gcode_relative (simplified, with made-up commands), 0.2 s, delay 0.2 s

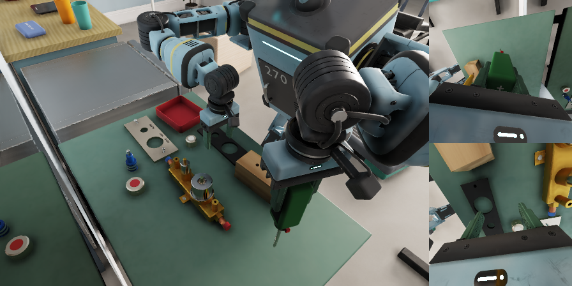R 357 -33 922, 0 -1 -100, 100 0 0, 75. L 499 327 1137, -1 0 -100, 93 -37 -1, 42. Base. Camera 767 456 1517, -45 -56 -69, -79 61 2

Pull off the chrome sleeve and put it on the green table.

T1 G91 G1 X36.4 Y28.7 Z16.1 A0.0 B0.0 C0.0 S72.4
T2 G91 G1 X0.0 Y0.0 Z0.0 A0.0 B0.0 C0.0 S29.8
